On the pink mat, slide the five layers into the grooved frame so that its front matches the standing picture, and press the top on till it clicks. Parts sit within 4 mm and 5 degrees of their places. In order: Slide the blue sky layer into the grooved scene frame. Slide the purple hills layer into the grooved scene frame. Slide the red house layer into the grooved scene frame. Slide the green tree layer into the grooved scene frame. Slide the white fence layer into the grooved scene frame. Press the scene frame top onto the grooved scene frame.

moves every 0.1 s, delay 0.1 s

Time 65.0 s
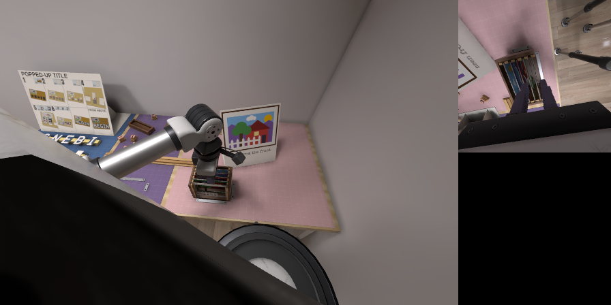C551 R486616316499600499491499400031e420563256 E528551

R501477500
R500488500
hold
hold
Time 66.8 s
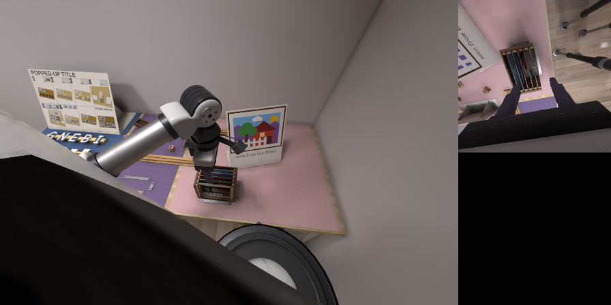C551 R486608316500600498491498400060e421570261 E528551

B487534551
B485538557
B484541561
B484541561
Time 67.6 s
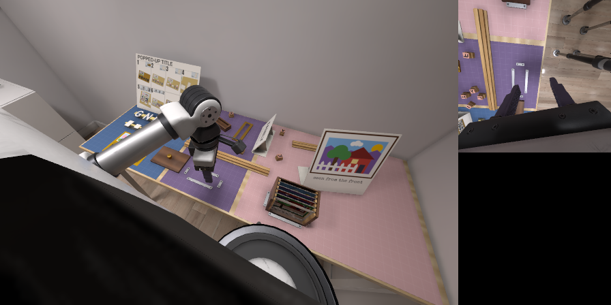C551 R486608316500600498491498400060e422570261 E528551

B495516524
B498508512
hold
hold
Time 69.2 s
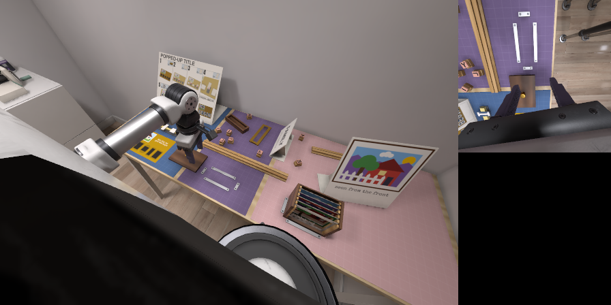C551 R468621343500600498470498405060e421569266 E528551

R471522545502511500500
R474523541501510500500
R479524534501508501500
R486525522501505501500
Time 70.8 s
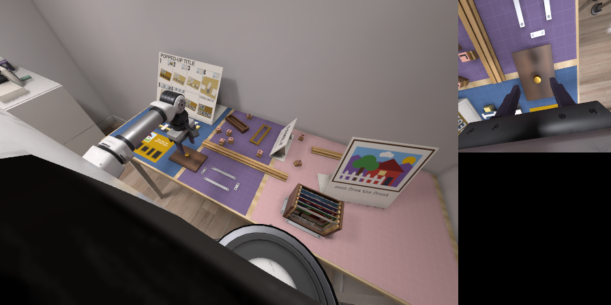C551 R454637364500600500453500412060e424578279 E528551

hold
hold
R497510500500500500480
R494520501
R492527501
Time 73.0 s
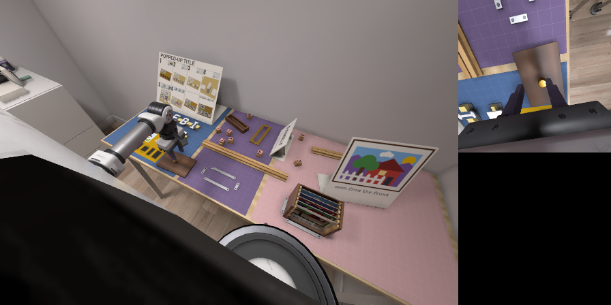C551 R442645359500600500458500409044e422582271 E528551

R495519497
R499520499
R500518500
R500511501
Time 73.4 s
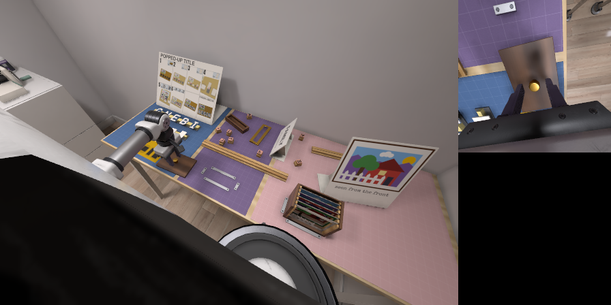C551 R439652357500600500459500409044e421585268 E528551

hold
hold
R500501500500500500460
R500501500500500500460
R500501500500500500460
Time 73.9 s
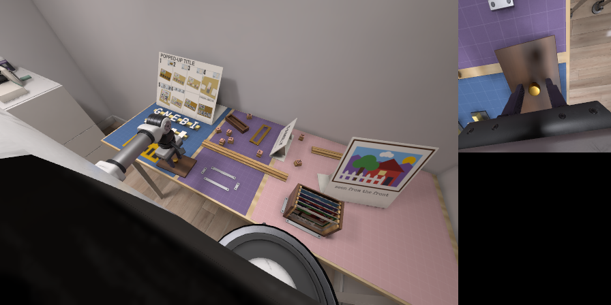C551 R439654357500600500459500409044e421586269 E528551

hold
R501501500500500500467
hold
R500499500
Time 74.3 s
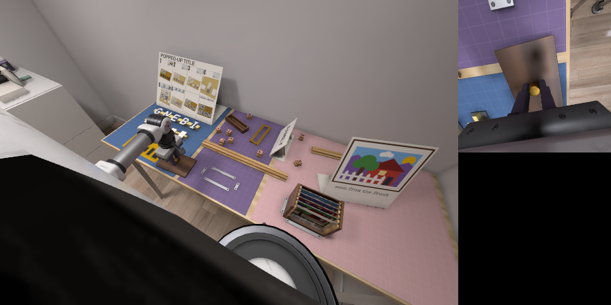C551 R439654357500600500459500409020e421586269 E528551

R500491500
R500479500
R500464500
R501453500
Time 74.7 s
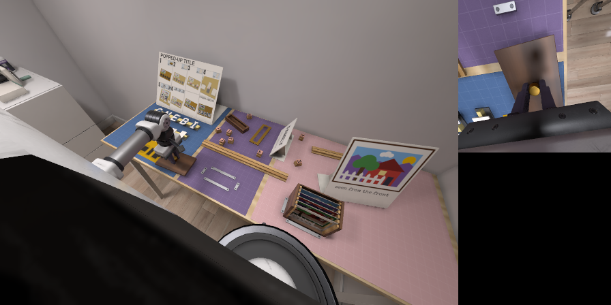C551 R439649357500600500459500409020e421584269 E528551

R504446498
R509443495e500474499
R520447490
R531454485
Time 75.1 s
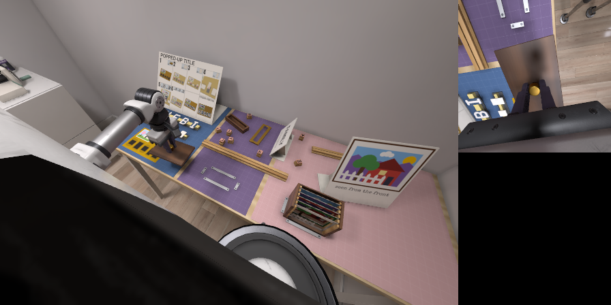C551 R441627356500600500459500409020e421573268 E528551

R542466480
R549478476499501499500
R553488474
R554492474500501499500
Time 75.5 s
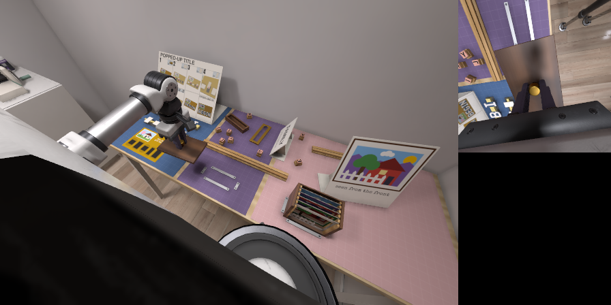C551 R458614347500600500458500409020e421565266 E528551

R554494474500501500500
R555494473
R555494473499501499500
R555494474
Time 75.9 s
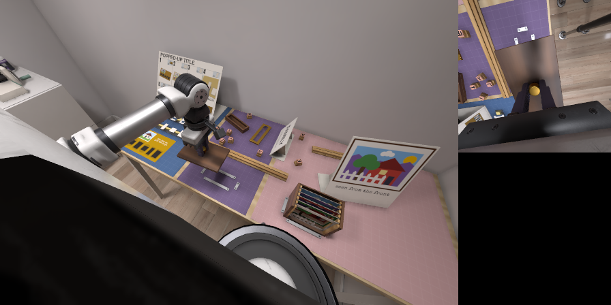C551 R480611337499600500457500410020e422562268 E528551

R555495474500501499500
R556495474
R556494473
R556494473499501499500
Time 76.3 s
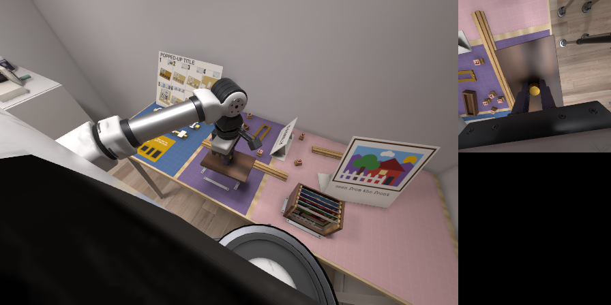C551 R502609326499600500457500410020e425557276 E528551

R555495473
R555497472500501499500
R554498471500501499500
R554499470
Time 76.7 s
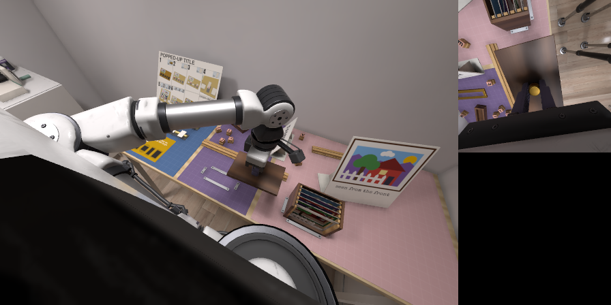C551 R523607315499600500456500410020e435550291 E528551

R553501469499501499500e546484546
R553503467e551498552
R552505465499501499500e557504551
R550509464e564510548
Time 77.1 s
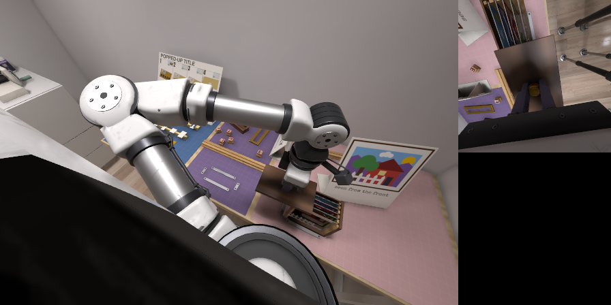C551 R544609303499600500455500411020e452545310 E528551

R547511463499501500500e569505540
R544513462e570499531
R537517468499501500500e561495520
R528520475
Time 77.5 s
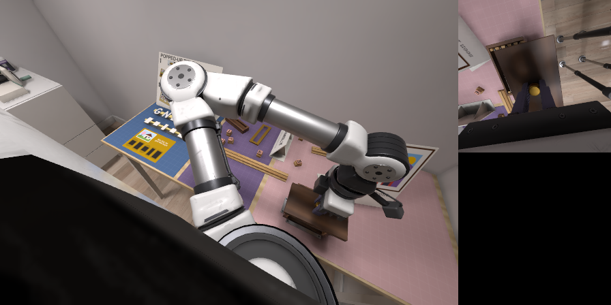C551 R563614288499600499454499411020e479546326 E528551

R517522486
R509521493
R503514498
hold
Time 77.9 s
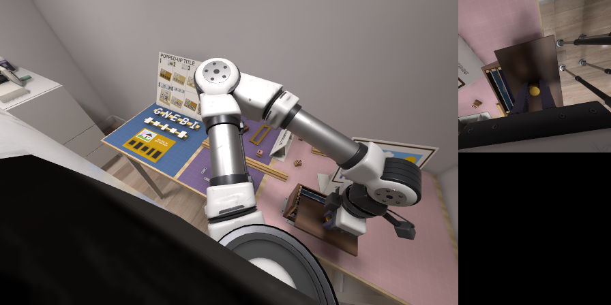C551 R569622283499600499453498412020e494546330 E528551

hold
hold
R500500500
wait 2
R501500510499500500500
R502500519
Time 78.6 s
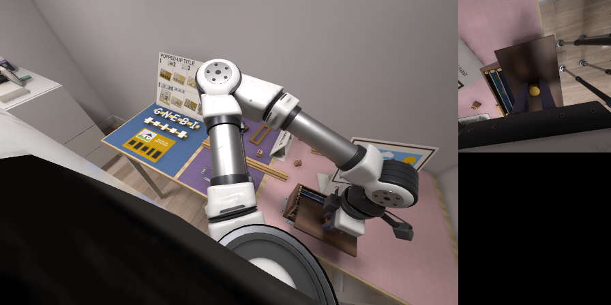C551 R569623282499600499453498412020e495547331 E528551

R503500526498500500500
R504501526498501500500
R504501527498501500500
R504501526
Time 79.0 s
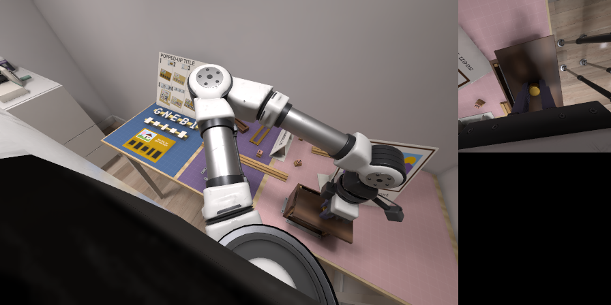C551 R570623291499600496453496412020e490550331 E528551

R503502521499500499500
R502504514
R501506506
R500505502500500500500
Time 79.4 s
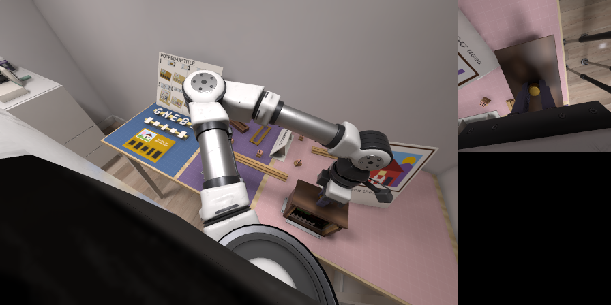C551 R571624300500600494452495412020e487552331 E528551

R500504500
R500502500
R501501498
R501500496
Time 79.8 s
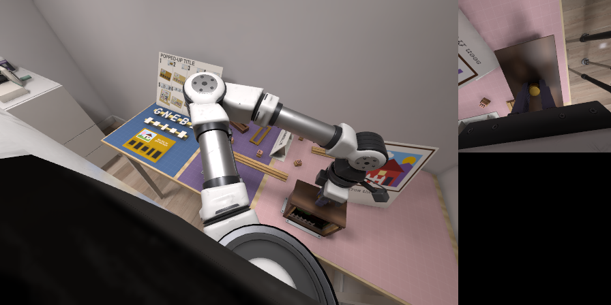C551 R571626300500600494452495412020e487553331 E528551

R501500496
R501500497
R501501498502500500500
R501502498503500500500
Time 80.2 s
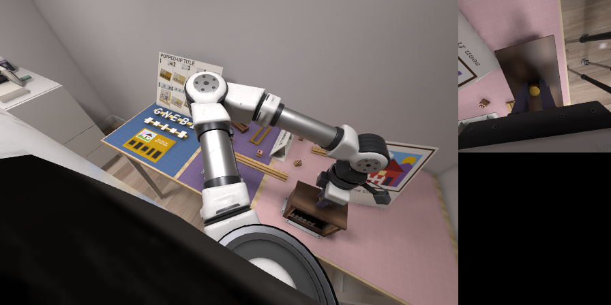C551 R572626299500600494452495412020e488553331 E528551

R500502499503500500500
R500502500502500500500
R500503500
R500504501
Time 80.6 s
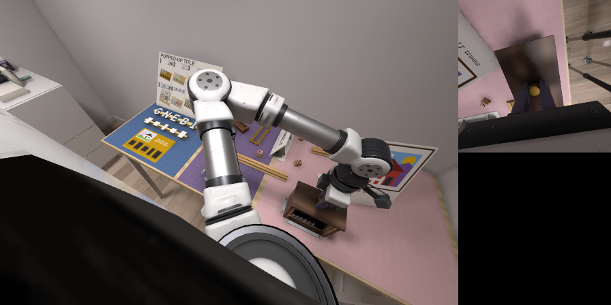C551 R572627299499600498452498412020e489552331 E528551

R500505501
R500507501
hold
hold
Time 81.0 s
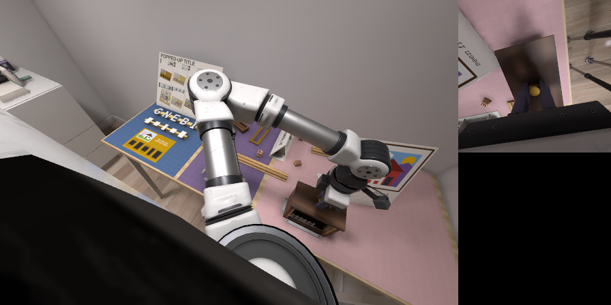C551 R572628299500600499452499412020e490552332 E528551

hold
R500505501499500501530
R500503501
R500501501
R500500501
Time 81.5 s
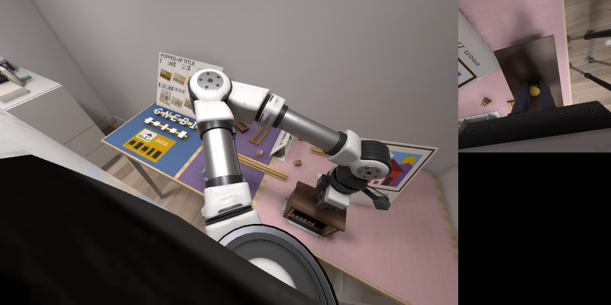C551 R572627299499600499452499412020e490552331 E528551

R500499501
R500497500
R500489500
R500478500
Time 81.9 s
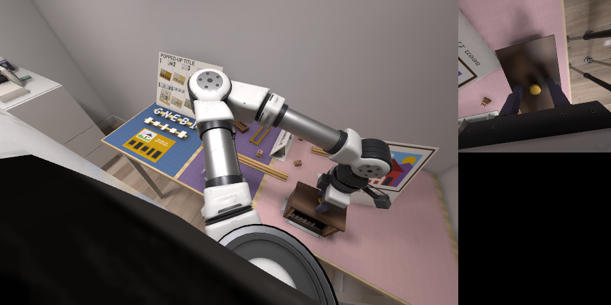C551 R572627299499600498452498412050e489552331 E528551

R500468500
R500463500
R500458500e496494497
R500457500e498503501
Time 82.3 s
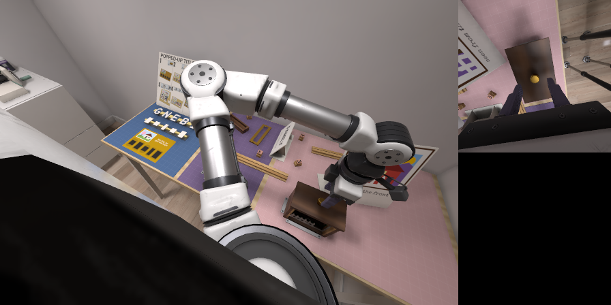C551 R572613299499600498452498412050e488547329 E528551

R500464500e500502501
R500474500
R500487499
R500495500
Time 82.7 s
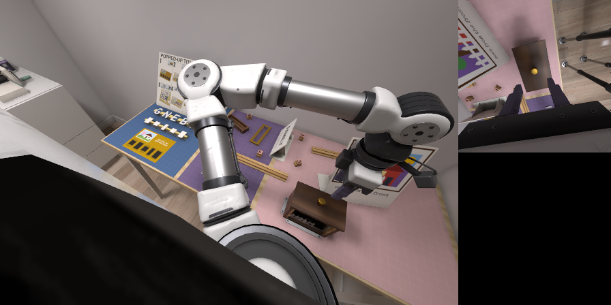C551 R572600299499600498452498412050e487546329 E528551

R500500500
hold
hold
hold
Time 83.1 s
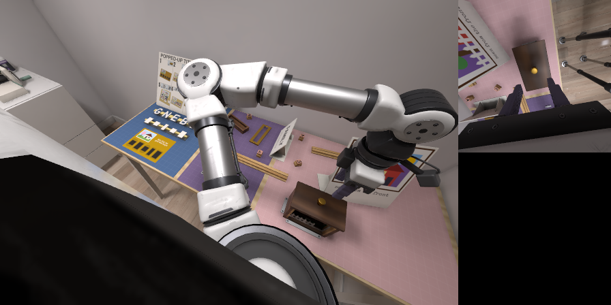C551 R572600299499600498452498412050e487546329 E528551

hold
hold
hold
hold
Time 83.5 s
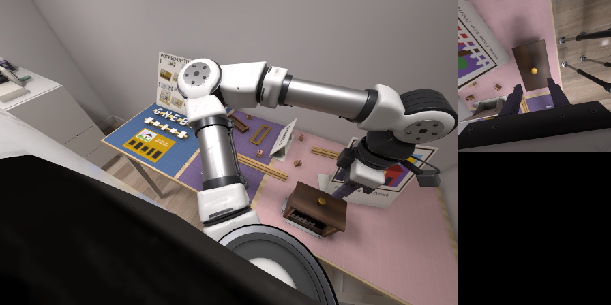C551 R572600299499600498452498412050e487546329 E528551

hold
hold
hold
hold
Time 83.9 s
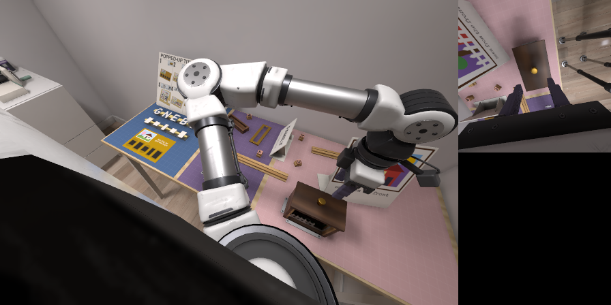C551 R572600299499600498452498412050e487546329 E528551

done
